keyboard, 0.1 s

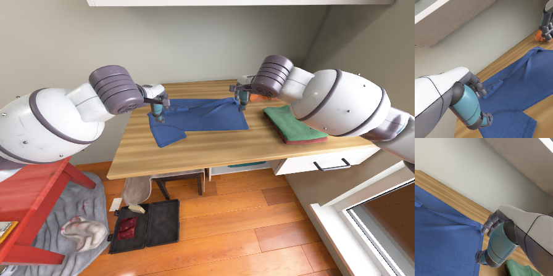R 146 337 546, -1 96 27, -1 -27 96, 50, tips 21 23 153, 30 93 154, 6 94 155. L -181 333 465, -1 96 28, 0 28 -96, 50, tips 21 -22 153, 30 -93 154, 6 -93 154. Base. Head 0 46. Camera 1229, 0 72 69, 100 0 0

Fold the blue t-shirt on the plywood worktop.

R> r2 s7 k2 L> d1 r2 s8 k2
